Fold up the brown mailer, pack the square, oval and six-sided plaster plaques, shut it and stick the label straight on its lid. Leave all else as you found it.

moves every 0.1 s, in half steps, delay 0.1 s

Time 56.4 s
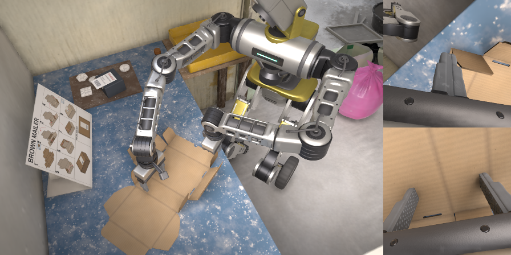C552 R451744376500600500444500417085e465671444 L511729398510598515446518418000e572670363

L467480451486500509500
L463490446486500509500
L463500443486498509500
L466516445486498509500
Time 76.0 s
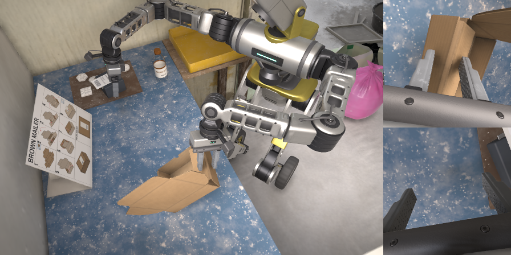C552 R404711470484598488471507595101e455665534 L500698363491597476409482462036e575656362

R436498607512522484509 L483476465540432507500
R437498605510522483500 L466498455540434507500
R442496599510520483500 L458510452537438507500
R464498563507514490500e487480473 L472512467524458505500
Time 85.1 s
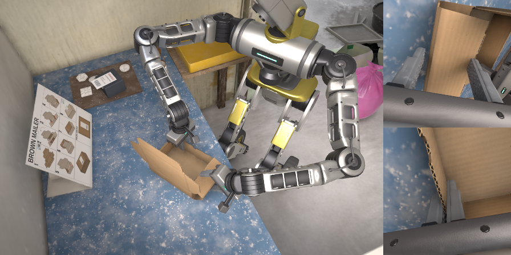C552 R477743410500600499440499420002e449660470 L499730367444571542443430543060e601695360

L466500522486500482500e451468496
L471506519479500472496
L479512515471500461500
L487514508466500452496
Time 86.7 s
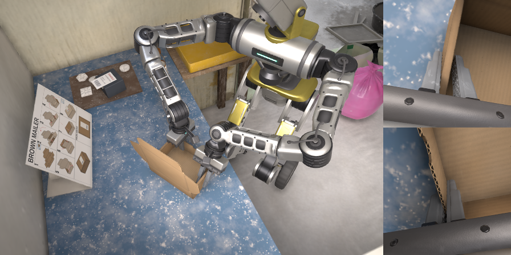C552 R477743410500600499439499420002e449660470 L495741369468585458420500560015e576679362

L504502495500500500492
L500502500
hold
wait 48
L497506498490500507497
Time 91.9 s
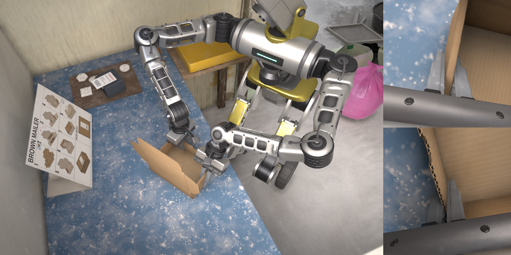C552 R477743410500600499439499420002e449660470 L495741368468585458420500560008e576678362

L495510494479500515506
L493514492475500517500
L492518491477500518500
L492520491478498516500
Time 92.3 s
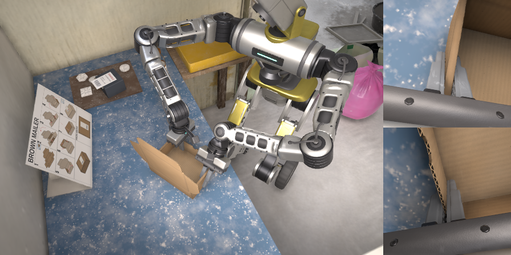C552 R477743410500600499439499421002e449660470 L495741368461576448421500561008e577680362

L492520491478500516500
L493524492483500513506
hold
hold
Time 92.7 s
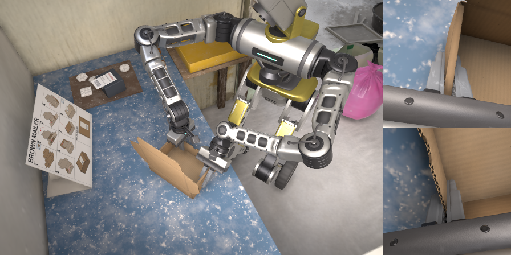C552 R477743410500600499439499421002e449660470 L494740367456569442420500560008e576681362

hold
hold
L499528492481500496513
L503530490475500487500
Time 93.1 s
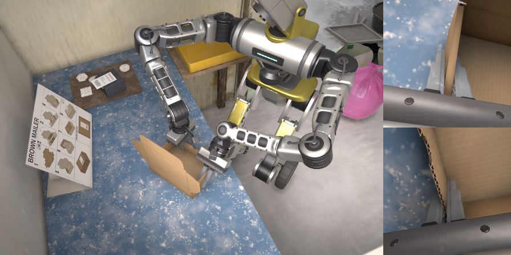C552 R477743410500600499439499421002e449660470 L494740367456569442420500560008e576681362

L502532491480500490500
hold
hold
hold
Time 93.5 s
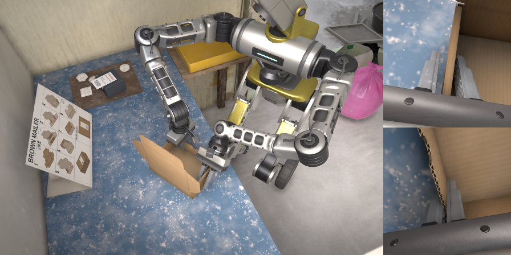C552 R477743410500600499439499421002e449660470 L495740367461568438422511561021e573680364

hold
L495518496509496504505
L494502501529494504509
L494486501530494497500
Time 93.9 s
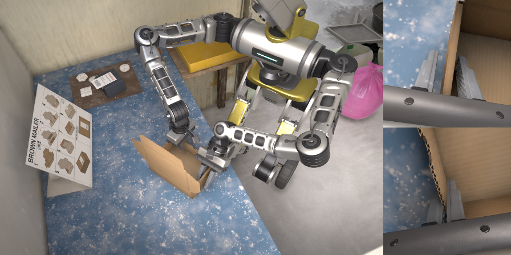C552 R477743410500600499439499421002e449660470 L495741367461573444421505561030e574680363

L499478504523498489500
L502484504513500492500
L500494500504500498500
hold
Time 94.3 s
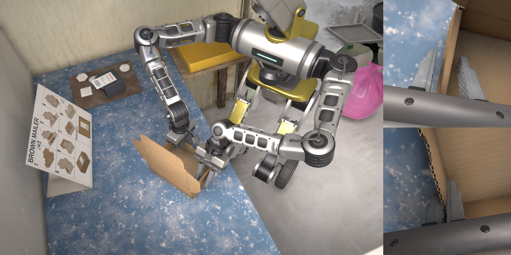C552 R477743410500600499439499421002e449660470 L495737368466583455420500560030e576677361

hold
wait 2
L498504499
L498506499
hold
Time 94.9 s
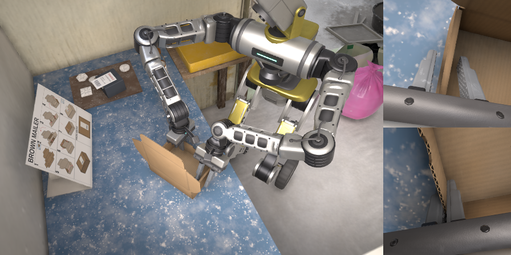C552 R477743410500600499439499421002e449660470 L495737368466583455420500560030e576677361

hold
hold
R501510506 L501454498507488500500
R501500506501498498528e501494498 L503408500514472501503
R500496503 L507396498525448503500
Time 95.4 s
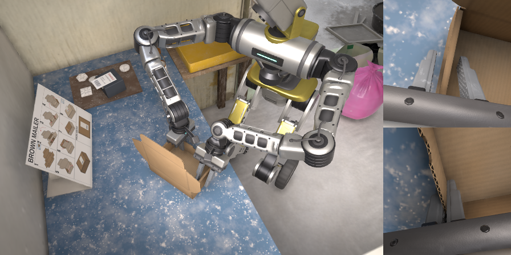C552 R477743410500600500439500421003e449659471 L495730368469584456416497555031e576672361

R501494498500500500500 L512408494535430506500e486476505
R500488500 L517416487538422508500
R500472500 L522416484538420508503
R498434499499508502500 L522416484540422507500
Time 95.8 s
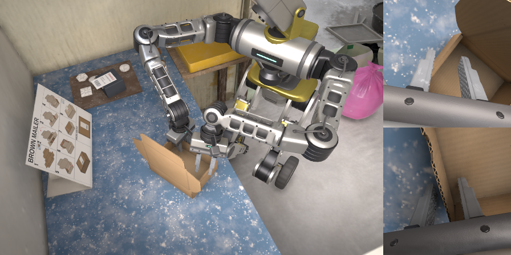C552 R477742410500600500439500420030e449659471 L497712366483592465402486511033e574668362

R498398499499520502503e502448521 L519422481540422507500e502454501
R494384505497534500500e503440532 L505438474538422506500e495458504
R483392517496548499500e501448546 L487458463537422507504
R460428540496552499500 L467488453537424507500
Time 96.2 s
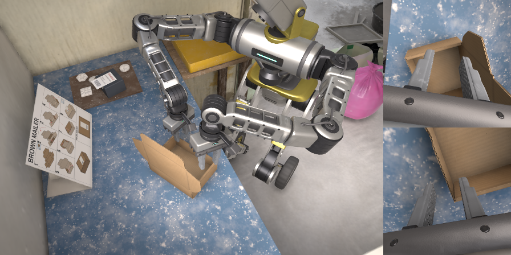C552 R476722411499600498428498430033e449649476 L501695362493599488415487449036e574659362

R438462561496550499505 L455508447535428506500
R423488577497550500500 L466512462522452504500
R416500584497550500500 L487508483
R414502586496548502500e503528611 L499502494499498502500
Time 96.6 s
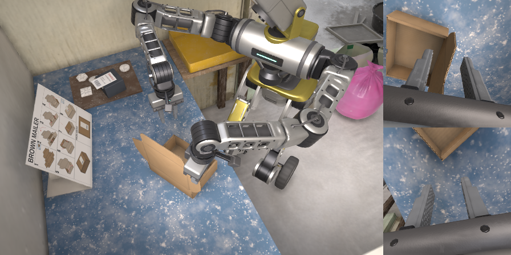C552 R464711423498600495407497463038e447647495 L493694353490599509450503414040e566659367

R414502586496546502504e511532600
R414504583497546500500e516538596
R413504585497548500500e522540585
R414504586496548502500e524544575
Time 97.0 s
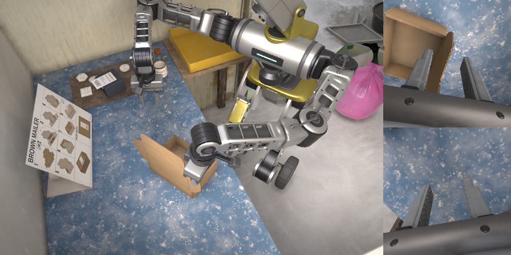C552 R445711442496600492400496499042e449655518 L493694352489599508451502413040e566659367

R416502584496548502504e527542567 L500500500
R413502585497546500500
R413504585497546500500
R414504586496548502500
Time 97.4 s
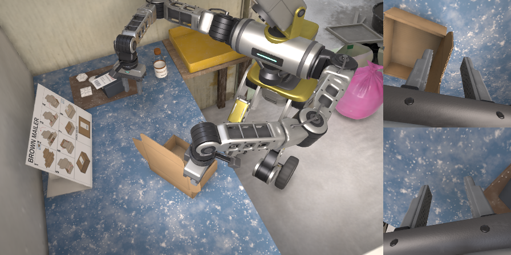C552 R424712463492599491408496539046e456666535 L493694352489599508451502413040e566659367

R416502584496548502504
R414502583496548502500
R413502585496546502500
R414502586496546502500
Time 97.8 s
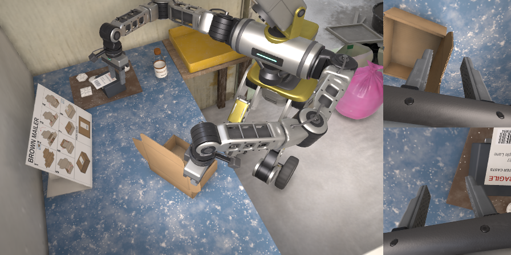C552 R407712480489599491425498567050e459669540 L493694352489599508451502413040e566659367

R416502584496548502504
R413502585497548500500
R410502585497548500500
R419518577496544502500
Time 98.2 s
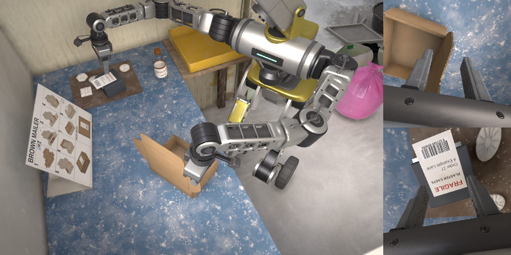C552 R386713502486599493458501591054e457667537 L493694352489599508451502413040e566659367

R434538563498536503500
R458532536500520503500
R483512510500506503500
hold
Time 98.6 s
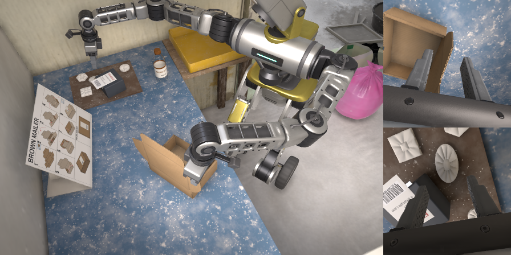C552 R374719513484599495479502598054e454665532 L493694352489599508451502413040e566659367

R498500499
R498500499500500500500
hold
hold
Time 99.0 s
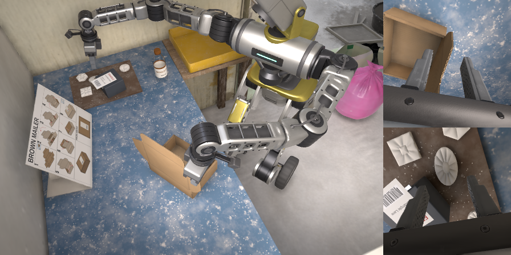C552 R374719513484598495479502598054e454665532 L493694352489599508451502413040e566659367

hold
L500498500
R501502498
L500498500
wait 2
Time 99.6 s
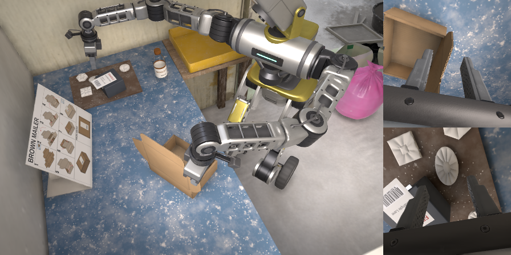C552 R374719513483598495479502598054e454665532 L493694352489599508451502413040e566659367

R496522499501504498503
R492546497500506497500
R491560496
R490560497
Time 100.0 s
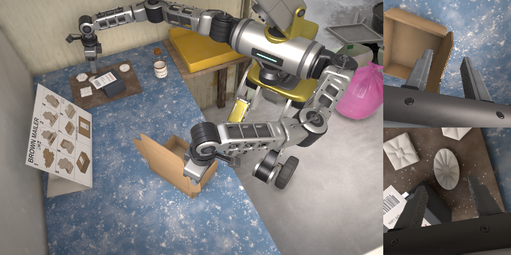C552 R373727512485599495482502598057e452666528 L493694352489599508451502413040e566659367

R490556497
R492550497 L500500500
R494542498
R494534498
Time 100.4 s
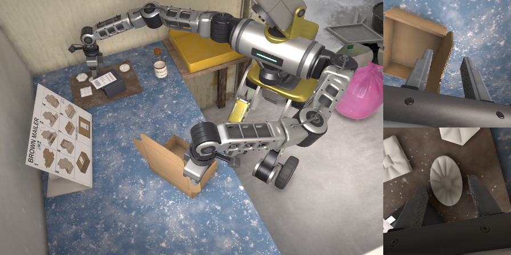C552 R371738512485599495482502598057e450668524 L493694352489599508451502413040e566659367

R497520498
R500506500501500498500
R500500500
hold
